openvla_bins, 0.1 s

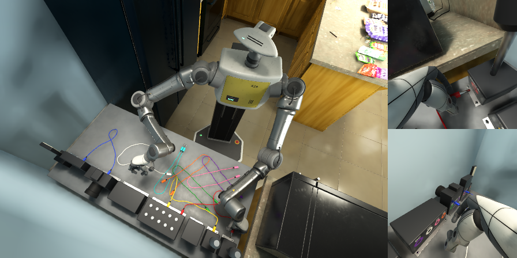R -310 255 1061, -10 76 64, -98 -18 6, 10, tips 17 32 122, 18 70 123, 7 46 80, -11 43 71. L 218 560 1049, -35 55 76, -87 -48 -6, 0, tips 18 -44 122, 19 -66 123, 7 -50 65, -11 -47 58. Base. Camera 1229, 4 -47 -88

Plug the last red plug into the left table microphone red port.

128 128 128 128 128 128 24 128 128 128 128 128 128 128 128 128 128 128 128 128 128 127 128 128 127 1 128 128 128 128 128 128 128 129 129 128 128 128 128 128 128
